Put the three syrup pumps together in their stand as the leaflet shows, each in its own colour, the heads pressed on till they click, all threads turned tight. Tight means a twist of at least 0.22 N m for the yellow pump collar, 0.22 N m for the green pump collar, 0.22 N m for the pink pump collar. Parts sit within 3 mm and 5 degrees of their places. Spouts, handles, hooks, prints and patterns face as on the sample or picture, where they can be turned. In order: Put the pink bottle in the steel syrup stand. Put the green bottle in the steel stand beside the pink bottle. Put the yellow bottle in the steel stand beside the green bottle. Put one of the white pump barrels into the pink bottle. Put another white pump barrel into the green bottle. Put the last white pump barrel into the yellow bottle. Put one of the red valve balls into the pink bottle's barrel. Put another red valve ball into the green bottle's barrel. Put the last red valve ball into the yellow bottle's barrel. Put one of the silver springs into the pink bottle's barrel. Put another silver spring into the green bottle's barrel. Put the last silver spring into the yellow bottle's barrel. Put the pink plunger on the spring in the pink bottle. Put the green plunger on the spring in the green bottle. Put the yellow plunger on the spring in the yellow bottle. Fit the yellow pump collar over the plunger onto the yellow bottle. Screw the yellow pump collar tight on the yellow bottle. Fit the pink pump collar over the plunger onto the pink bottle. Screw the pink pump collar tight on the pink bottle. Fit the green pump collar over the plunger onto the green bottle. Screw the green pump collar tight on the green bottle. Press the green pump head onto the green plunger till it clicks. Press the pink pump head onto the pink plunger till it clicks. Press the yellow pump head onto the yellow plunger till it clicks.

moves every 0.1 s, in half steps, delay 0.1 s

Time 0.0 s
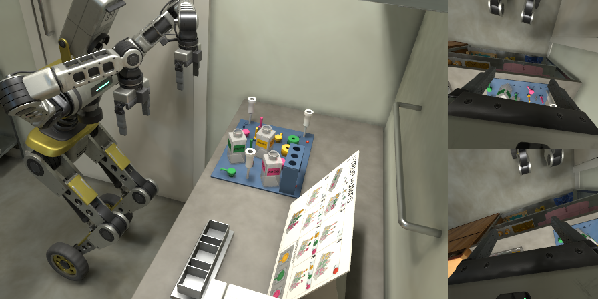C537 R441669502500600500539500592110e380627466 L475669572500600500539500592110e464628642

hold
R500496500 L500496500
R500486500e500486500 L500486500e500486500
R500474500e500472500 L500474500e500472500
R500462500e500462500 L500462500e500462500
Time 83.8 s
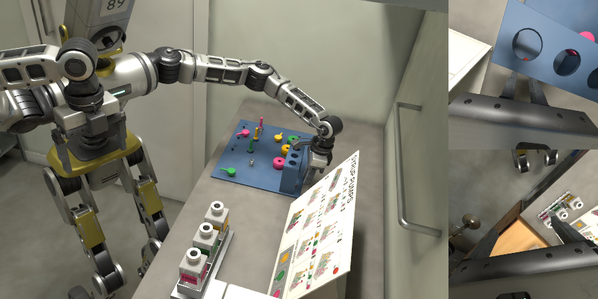C537 R439631413500600500575500566110e369590406 L577718502481598503514500599026e534648549

L477506502505500540500
L483502502505500531500
L490502501504500521500
L491500503504500516500
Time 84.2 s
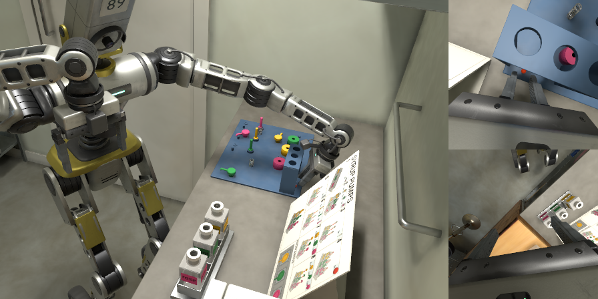C537 R439631413500600500575500566110e369590406 L573720502456590506514500599026e534653531

L491498503503500511500e482510429
Le492504469
L500500503
hold
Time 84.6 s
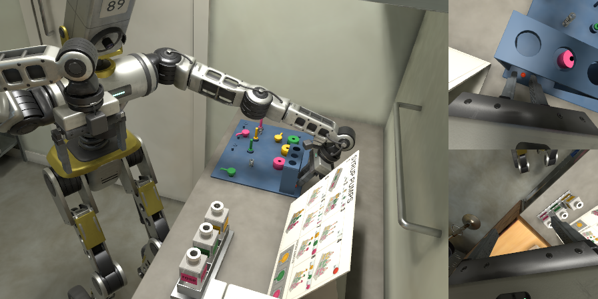C537 R439631412500600500575500566110e369590406 L572720502450587507514500599026e531655518

Le505496517
L496510501
L489524503
L486528503
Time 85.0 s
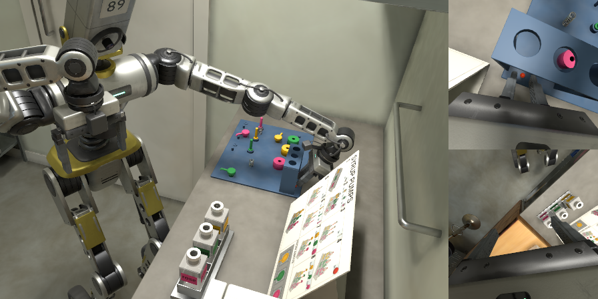C537 R439631413500600500575500566110e369590406 L571721503450587507514500599026e532655521

L486524503
L491514503
hold
hold
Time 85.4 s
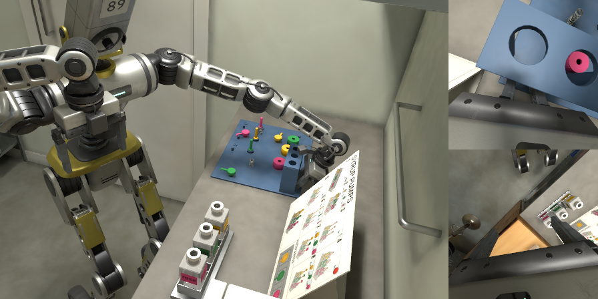C537 R439631413500600500575500566110e369590406 L569726503450587507514500599026e533655528

L500500500500500500483
hold
hold
hold
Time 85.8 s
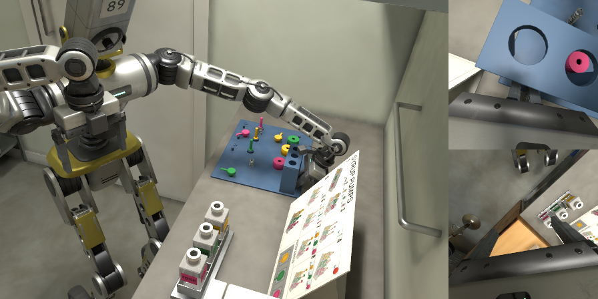C537 R439631413500600500575500566110e369590406 L569726503450587507514500599010e533655528

hold
L500500500500500500497
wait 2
L510480499500500497500
L518462496499500493500
L520468498498500483500
L516484499496500476500e508476572
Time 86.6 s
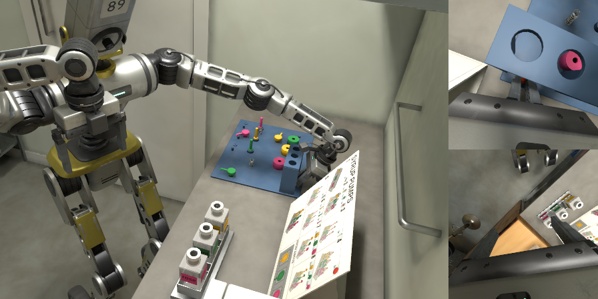C537 R439631412500600500575500566110e369590406 L570722503453588507514500599010e534653529

L513490499495500469500
L516486496495500463500
L516482496492500460500
L516478496492500460500
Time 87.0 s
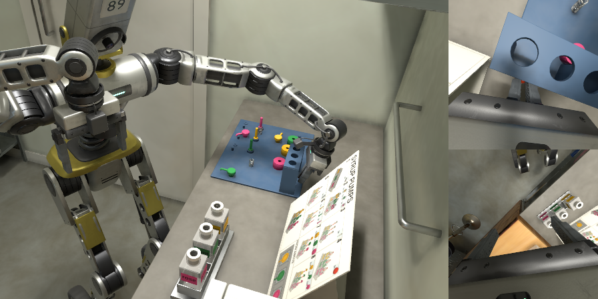C537 R440631413500600500575500566110e369590406 L574718503474596504514499599010e535647545

L513464496494500465500
L504434493495500477500
L495404491
L487384490501502499500
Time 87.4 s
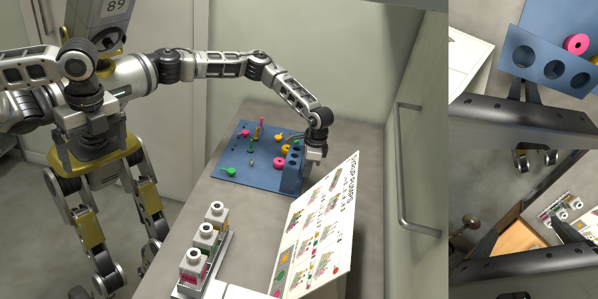C537 R439631413500600500575500566110e369590406 L576710502498600500514501599010e533642557

L476382481501502504500
L450400462503504511500
L425428442504506516500
L407458429505508520500e511484451
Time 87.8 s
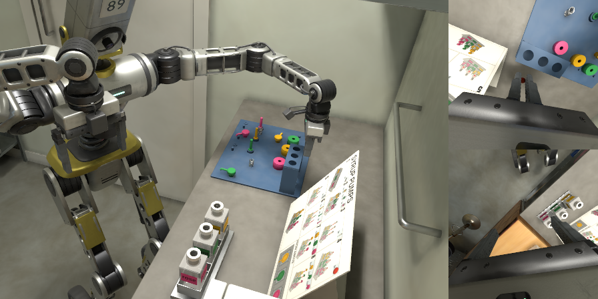C537 R439631413500600500575500566110e369590406 L571686497496600500515500599010e533636557

L398480423507508521500e510486444
L396492420507506521500e508492437
L394492419504506521500
L394490419504508521500
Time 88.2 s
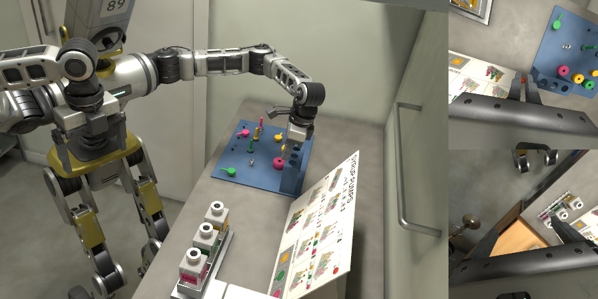C537 R439631413500600500575500566110e369590406 L550680481482598505521499598010e536633546

L396490420504508521500
L397490422504508521500
L397490422505506523500
L396490420507506521500e482502412
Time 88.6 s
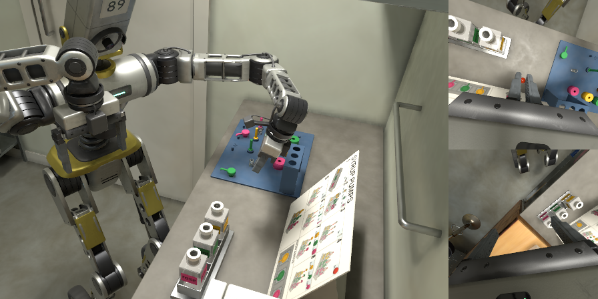C537 R439631413500600500575500566110e369590406 L527677463467594510526499596010e536634529

L401502426505508520500e478504416
L419538439502506517500
L444570456503502511500
L472572477
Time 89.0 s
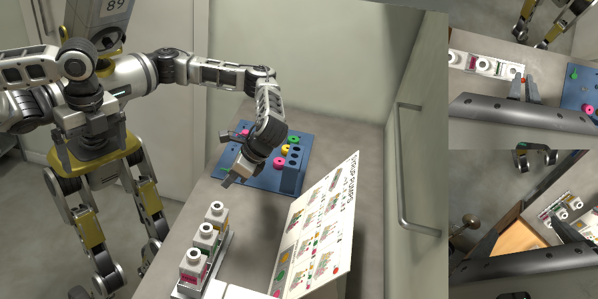C537 R439631412500600500575500566110e369590406 L506679447455588515531500595010e531636511

L489552491499502501500
L497526497
L500508500
hold
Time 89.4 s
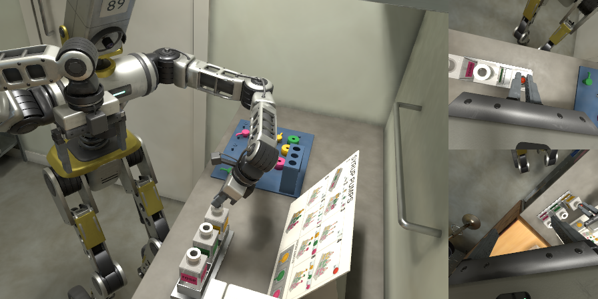C537 R439631413500600500575500566110e369590406 L502691444453587516532500595010e530642507

hold
L500502500500500500495
L500504500500500500513
hold
hold
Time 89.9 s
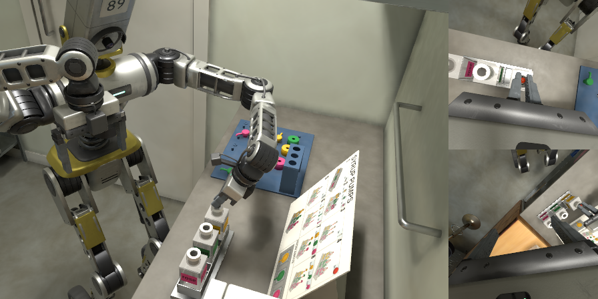C537 R439631413500600500575500566110e369590406 L502691444453587516532500595016e530642508

hold
L500496500
L500474500
L504454510500498500507
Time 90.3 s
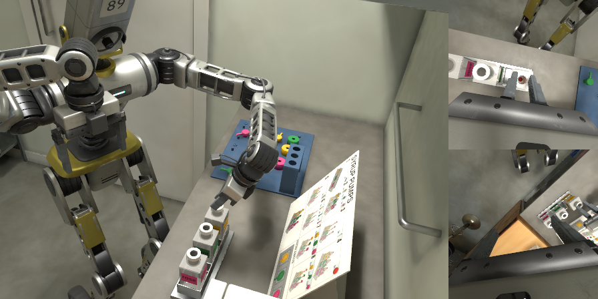C537 R439631413500600500575500566110e369590406 L502691444453587516532500595023e530642508

L517458547497498494500
L532480588496498487500
L542510607495498483500
L542534607495498480500e520496619
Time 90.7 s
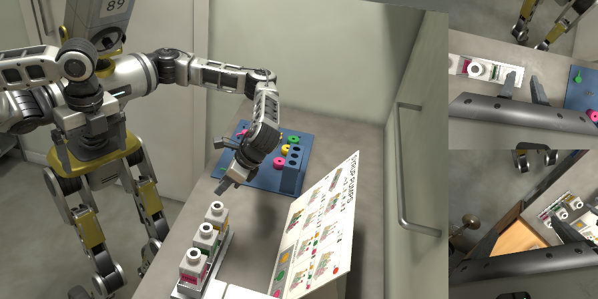C537 R439631412500600500575500566110e369590406 L506684454457589514531500595030e534639518

L542546607495500480500
L542546607496500482500
L542548607495498483500
L542548604495498483500
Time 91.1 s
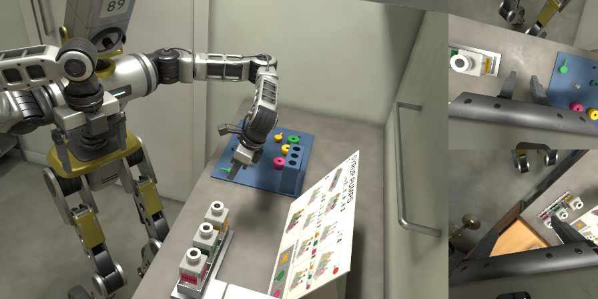C537 R439631413500600500575500566110e369590406 L515692477470595510530500595030e536639544

L540548605496498482500
L540546605496498482500
L542546607495498483500
L543546606495498483500
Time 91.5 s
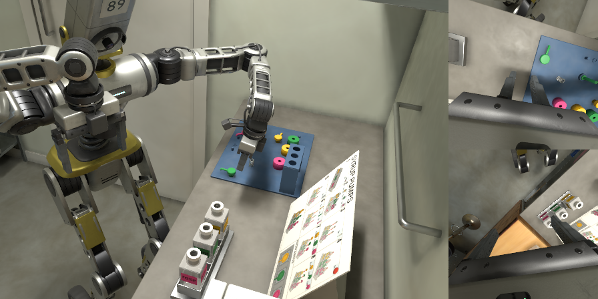C537 R439631413500600500575500566110e369590406 L523702500483598505528500596030e529640569

L540544603495498483500
L536540596495498483500
L530532574497500486500
L522522551499500490500
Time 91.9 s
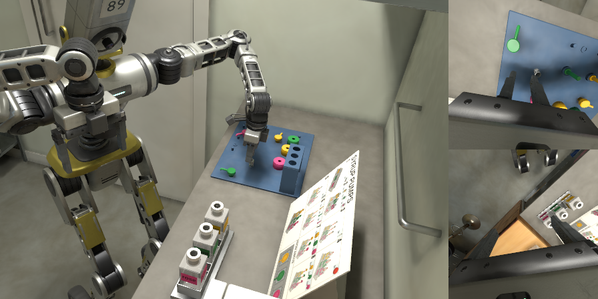C537 R439631413500600500575500566110e369590406 L532712522496600500527501596030e515637589

L511510526
L503504509
hold
hold
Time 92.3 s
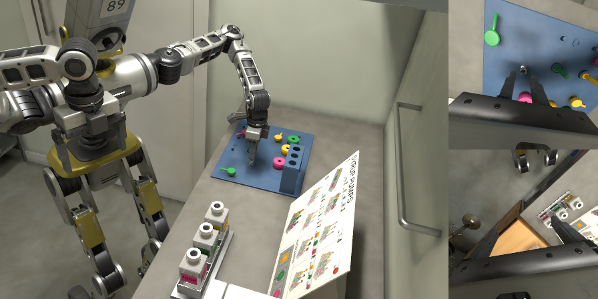C537 R439631413500600500575500566110e369590406 L535715529500600500527500596030e511636593

L500520500
L500540500
L500542500
L500532500
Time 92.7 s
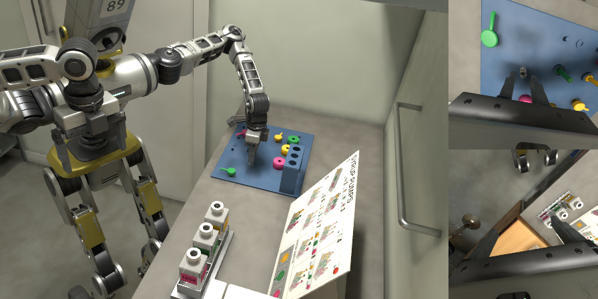C537 R439631413500600500575500566110e369590406 L535719529500600500527500596030e512636592

L499518499
hold
hold
L500498500500500500482
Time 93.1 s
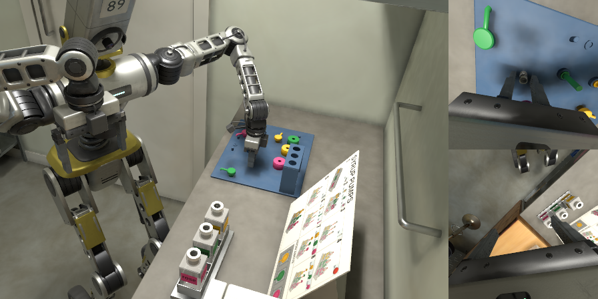C537 R439631413500600500575500566110e369590406 L535724529500600500527500596030e514637590

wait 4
L500500500500500500496
hold
hold
L495480486500500500507
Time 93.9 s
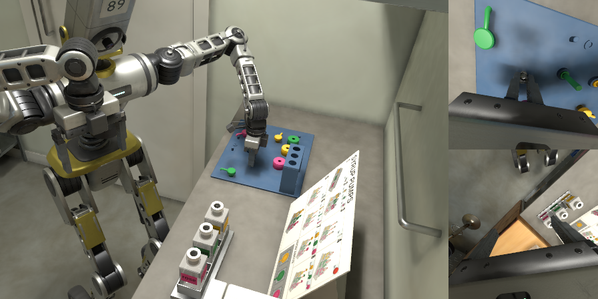C537 R439631413500600500575500566110e369590406 L535724529500600500527500596015e514637590

L488458467
L476446432
L465444400
L458444385500502500500
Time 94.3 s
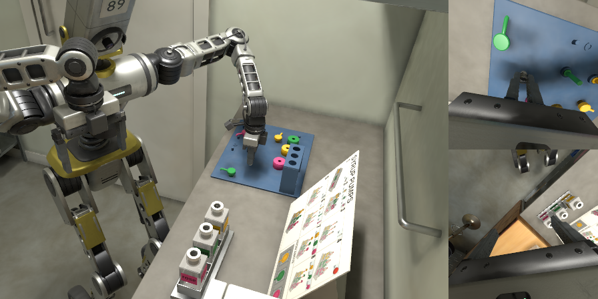C537 R439631413500600500575500566110e369590406 L532716522500600500527500596015e516637588

L457444383e563510404
L458444385e559500391
L458442385500502500500e550496382
L458444385e541490378
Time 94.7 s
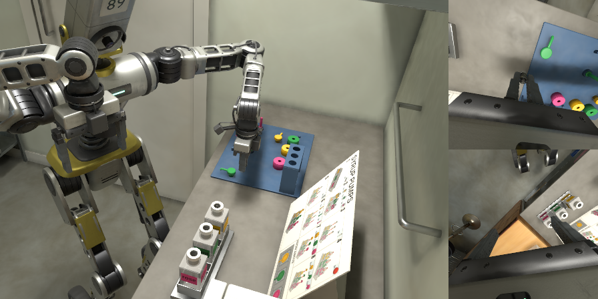C537 R439631413500600500575500566110e369590406 L523704497500600500528500596015e530640568

L458444385
L458444385
L457444383499502501500
L457450380
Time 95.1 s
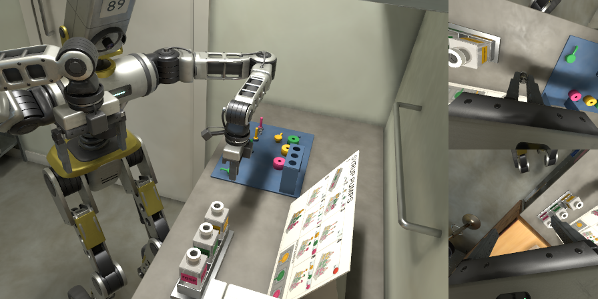C537 R439631413500600500575500566110e369590406 L514692472500600500529499596015e536637540

L456456379
L456472376499502499500
L454486375
L455498372
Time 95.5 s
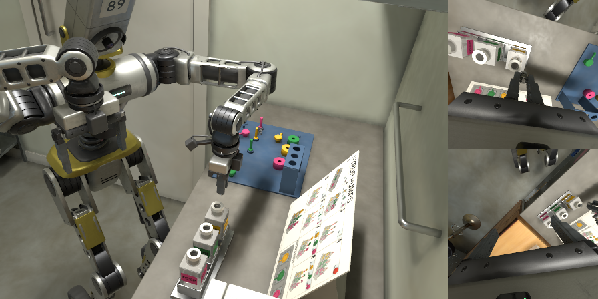C537 R439631413500600500575500566110e369590406 L505682445500600501530499596015e532633512

L455506372497502500500
L454510375497504500500
L459510382
L469512407499502499500
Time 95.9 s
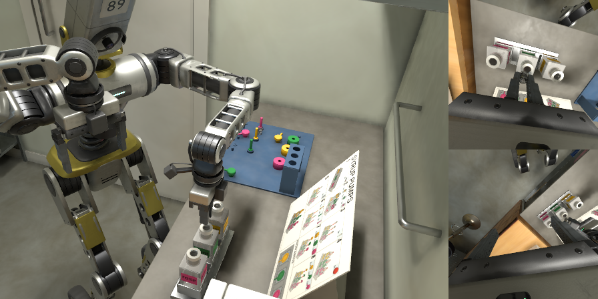C537 R439631413500600500575500566110e369590406 L495683418500600501531500595015e516633487

L480516439
L494512470
hold
hold
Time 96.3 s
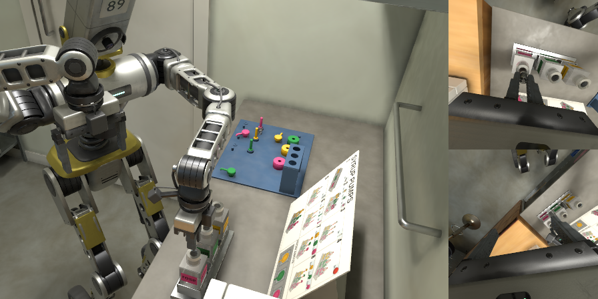C537 R439631412500600500575500566110e369590406 L490685404500600500532500595015e502634475

hold
L500518500
L500534500
L500538500
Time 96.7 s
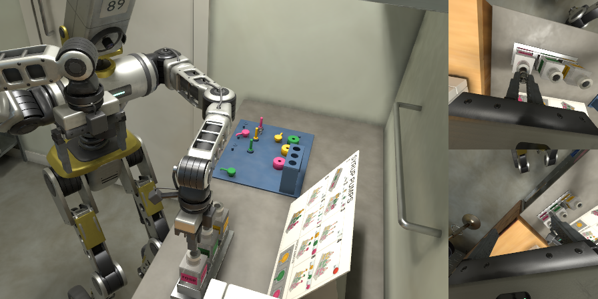C537 R439631413500600500575500566110e369590406 L491686404500600500532500595015e502634475

L500530500
L500516500
hold
hold
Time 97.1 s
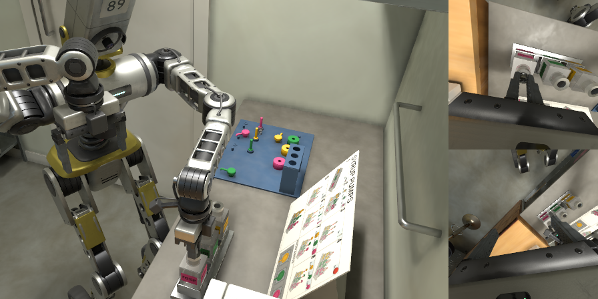C537 R439631413500600500575500566110e369590406 L491693404500600500532500595015e502638475

L500500500
L500500500500500500512
hold
hold
